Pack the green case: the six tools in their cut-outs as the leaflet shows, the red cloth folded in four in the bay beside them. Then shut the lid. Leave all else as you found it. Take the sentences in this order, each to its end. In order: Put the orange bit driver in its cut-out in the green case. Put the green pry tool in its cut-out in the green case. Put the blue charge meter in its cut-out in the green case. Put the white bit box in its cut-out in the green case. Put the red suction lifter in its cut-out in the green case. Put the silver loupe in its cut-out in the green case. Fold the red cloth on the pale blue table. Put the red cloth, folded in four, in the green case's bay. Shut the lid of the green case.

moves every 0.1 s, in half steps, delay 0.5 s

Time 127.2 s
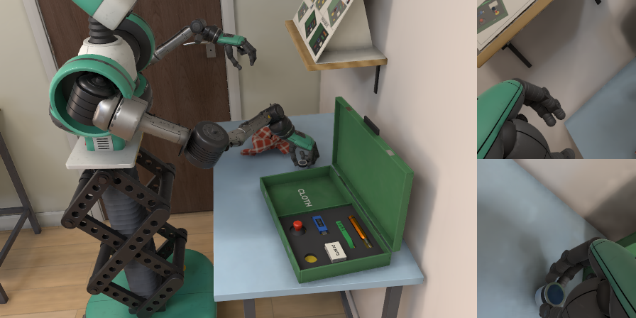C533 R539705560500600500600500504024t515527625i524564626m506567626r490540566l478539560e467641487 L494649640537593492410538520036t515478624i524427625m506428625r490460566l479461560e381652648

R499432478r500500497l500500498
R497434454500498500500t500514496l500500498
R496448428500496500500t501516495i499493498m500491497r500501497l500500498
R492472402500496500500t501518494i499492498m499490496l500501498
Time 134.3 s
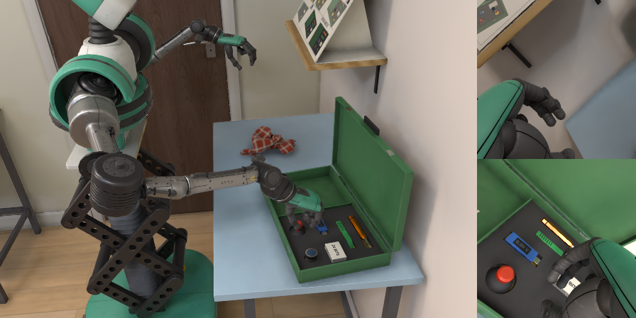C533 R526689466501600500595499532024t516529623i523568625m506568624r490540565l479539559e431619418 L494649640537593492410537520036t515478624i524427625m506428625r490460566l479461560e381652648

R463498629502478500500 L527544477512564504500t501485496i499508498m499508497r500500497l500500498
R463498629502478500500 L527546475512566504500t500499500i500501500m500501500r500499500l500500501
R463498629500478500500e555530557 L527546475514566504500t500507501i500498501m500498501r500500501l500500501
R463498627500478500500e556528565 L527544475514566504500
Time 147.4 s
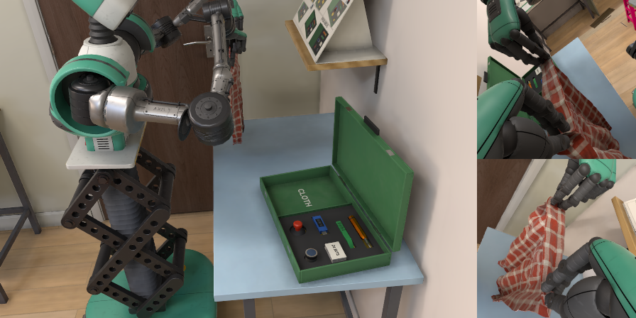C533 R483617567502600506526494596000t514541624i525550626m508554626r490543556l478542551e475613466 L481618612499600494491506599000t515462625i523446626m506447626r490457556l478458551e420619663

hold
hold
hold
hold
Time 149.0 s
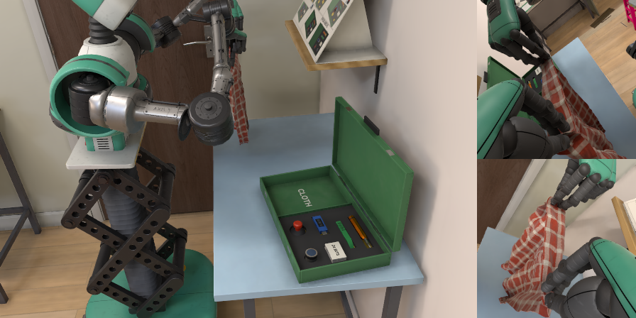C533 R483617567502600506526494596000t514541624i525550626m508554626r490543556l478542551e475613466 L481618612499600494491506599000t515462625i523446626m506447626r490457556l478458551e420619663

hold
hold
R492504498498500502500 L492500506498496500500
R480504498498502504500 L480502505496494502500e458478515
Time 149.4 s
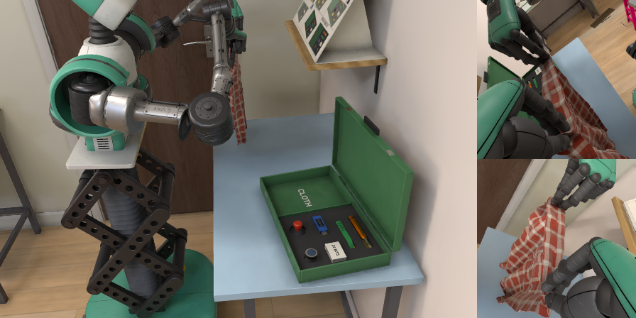C533 R483617567502600506526494596000t514541624i525550626m508554626r490543556l478542551e475613466 L481618612499600494491506599000t515462625i523446626m506447626r490457556l478458551e420619663

R470502497498502506500 L470502507494492506500e437462520
R464500497498502506500 L466502505494492506500e438466516
R462502499498500506500 L464502503494492506500e454500507
R462502499498500508500 L464502503494490508500e480542495
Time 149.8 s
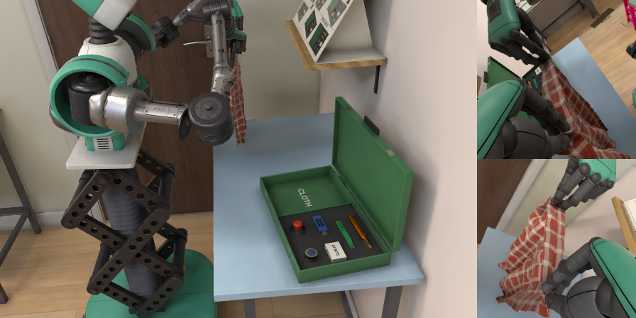C533 R483617567502600506526494596000t514541624i525550626m508554626r490543556l478542551e475613466 L481618612499600494491506599000t515462625i523446626m506447626r490457556l478458551e420619663

R444502499498502512500 L444502505488486512500e489598480
R418502500498502516500 L416504506482478516500e477630463
R410510502498502516500 L410516508480474518500e461622453
R422522502498502516500 L422528508482476518500e443588459
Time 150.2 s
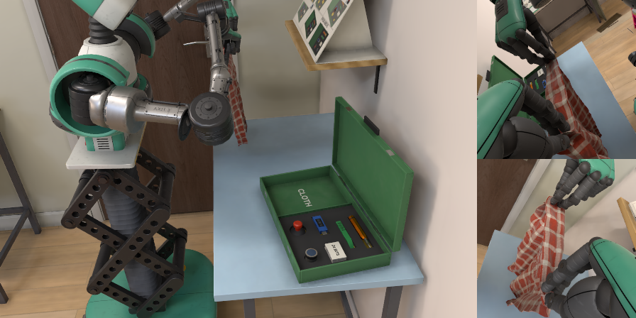C533 R477617567498600505527496596000t514541624i525550626m508554626r490543556l478542551e475613467 L475618612497599489485510598000t515461625i523446626m506447626r490457556l478458551e409614667

R444542501498504514500 L448544505492486514500e433548472
R466564499496508510500 L470564501504496512500e432516484
R486588498496512510500 L490588500510502510500e434500490
R496610498496514510500 L500608500514504510500e436492492
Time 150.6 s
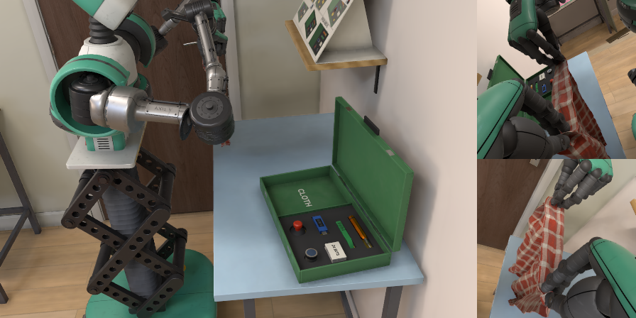C533 R464618566491599504527498596000t514541624i524550625m508554626r490543556l478542551e475613468 L462618611491597479473518595000t515461625i523447626m506447626r490457556l478458551e405631663

R500622498496514510500 L504618502514504510500e446490493
R498622498496514510500 L504620502514504510500e458496491
R498624498496514510500 L502624502514504510500e470502489
R500624498496514508500 L504622502516504508500e480502494
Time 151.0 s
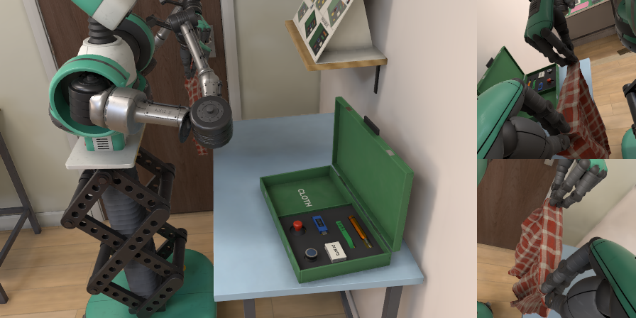C533 R451626567482598503530502595000t514541624i524550625m508553626r490543556l478542551e475617468 L449626611485595472461520590000t515461625i523447626m507447626r490457556l478458551e392644656

R506614498494514508500 L510612504516502508500e494496502
R512600496494514508500 L518598504514502508500e512490510
R528574499496512504500 L532574505512502502500
R546552499498508498500 L548550507508502496500e538498513
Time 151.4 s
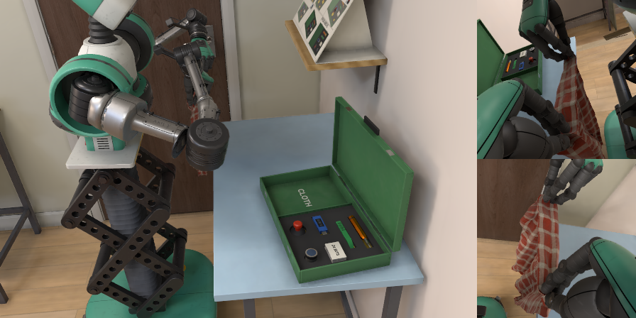C533 R451649567475597503539507592000t514541624i524550625m508554626r490543556l478542551e470629463 L449650611476595481462509592000t515461625i523447626m507447626r490457556l478458551e381643654

R568530500500504492500 L568526508504500490500e554506509
R586510498500500488500 L586506508502500486500
R600498500500500486500 L598494508502500484500
R604494501498502486500 L604490511502500484500
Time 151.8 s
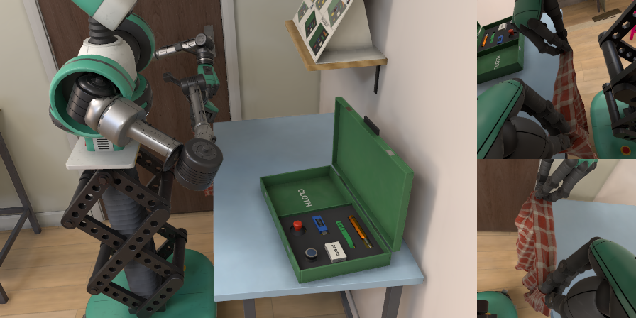C533 R452672567470595502547513587000t514541624i524550625m508554626r490543556l478542551e464639460 L450673611469595490464498593000t515461625i523447626m507446626r490457556l478458551e380642655

R606494501498502484500 L606490511500500484500
R606496501500504484500e514480510 L604492511498500484500
R602500499500508482500 L602496511495498480500
R602502499499514478500 L602498511491498478500
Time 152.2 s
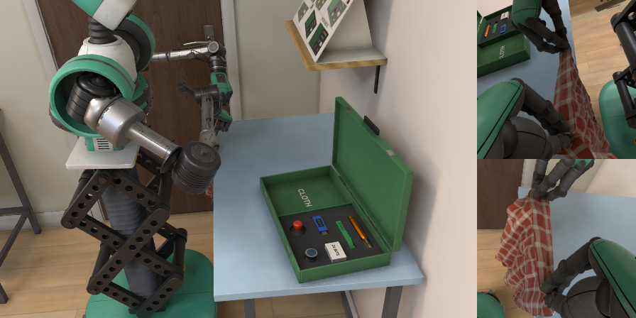C533 R465679567474596503550511586000t514541624i524550625m508554626r490543556l478542551e464639459 L464679611473596494465497594000t515461625i523447626m507446626r490457556l478458551e391641658

R600506499499516476500 L600502513489500476500
R600508499499518476500 L600504513487500476500
R600510499499518476500m497486493 L600506513487500476500
R602510499501518476500e509496526 L600508512487500476500
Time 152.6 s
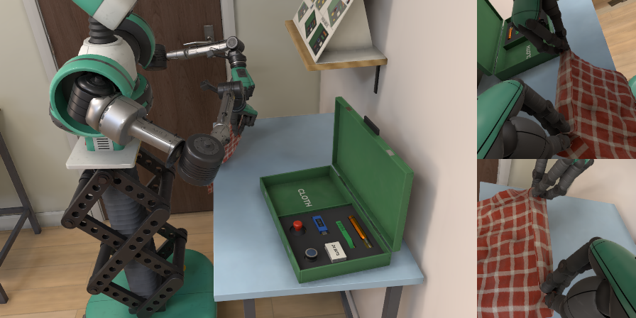C533 R488677568484599504552505585000t514541624i524550625m508554626r490543556l478542551e467635462 L486677613483598493465501594000t515461625i523447626m507446626r490457556l478458551e409642657

R596510498501516478500e509496526 L594508510489500476500
R586510498498516480500e505500528 L584508508489500478500
R566510498498512484500e503502524 L564506508492500484500
R544508497498508488500 L542504507496498490500
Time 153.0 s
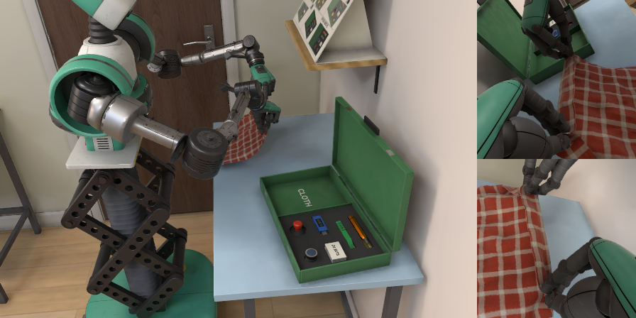C533 R509677569499600505560496580000t514541624i525550625m508554626r490543556l478542551e469634466 L508677614499599483466516593000t515461625i523447626m507446626r490457556l478458551e422647650

R522506495498506492500 L522504505500498494500
hold
L500504504502500498500
R502506496
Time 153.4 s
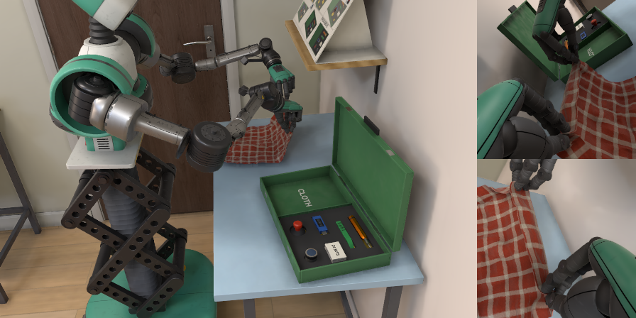C533 R530678570515599505568487572000t513541624i524550625m506553626r490543556l478542551e471633472 L528678615514595472470531590000t515461625i523447626m507446626r490457556l478458551e436648641

hold
hold
L500502504
R496506498498498498500 L496504506504500500500
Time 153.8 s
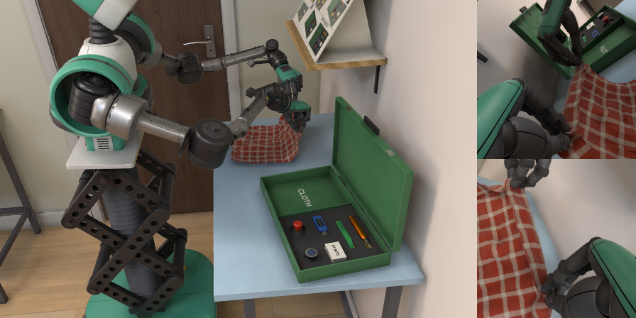C533 R536678570520598504570483570000t513541624i524550625m506553626r490543556l478542551e471633474 L534678615519593470471535589000t515461625i523447626m507446626r490457556l478458551e440647639

R488508506498494496500 L492506512508500500500
R474512519496486490500 L481510524516498500500
R457514535492478482500 L471516537526496501500
R441518543491470480500 L457520543532494501500
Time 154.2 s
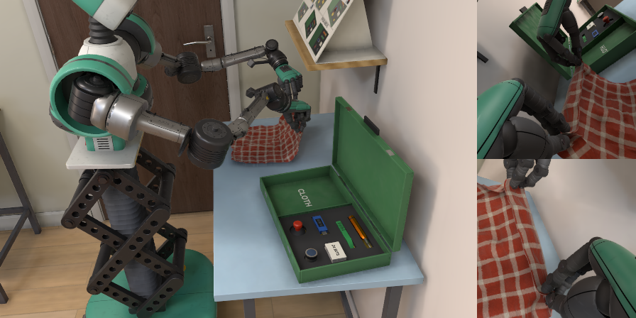C533 R536678570520598504570483570000t513541624i524550625m506553626r490543556l478542551e471633474 L534678615520593470471535589000t515461625i523447626m507446626r490457556l478458551e440647639

R427524542491466480500 L445524541532496503500
R419530532490466486500e494510498 L433528532524498503500
R416532518490470494500e496506492 L423532522
R416534508490474498500e496506488 L420536514504500500500
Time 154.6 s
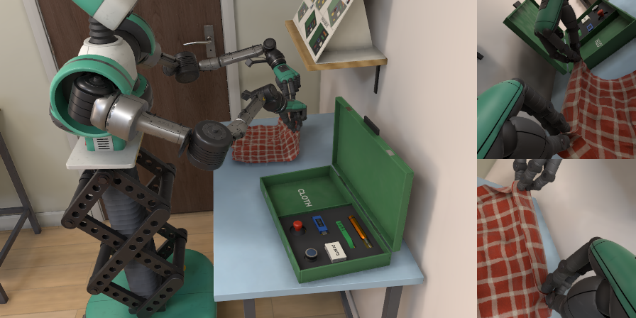C533 R532679574525597505563480575000t513541624i524550625m506553626r490543556l478542551e471634474 L532679618520595477470528591000t515461625i523447626m507446626r490457556l478458551e438647641

R414540504490474500500e494508488 L418540510
R420540502492478500500 L424540508
R428542500494486500500 L430542508
R434548500496492502500 L438546508
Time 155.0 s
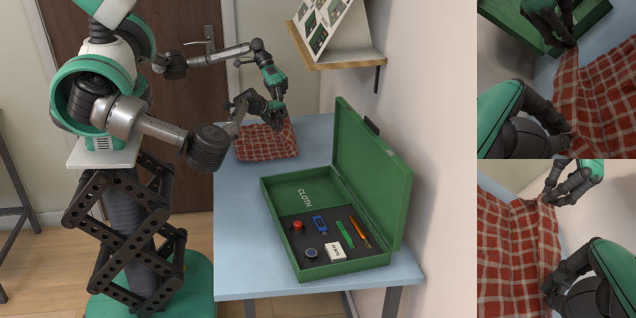C533 R517683582536593506541479589000t513542624i524550625m506552626r490543556l478542551e469637475 L519683626519598496467511594000t515461625i523447626m507446626r490457556l478458551e426647648

R440550501 L444550507
R442552501 L446552507
R444552501 L448552507
R452546499 L456544507
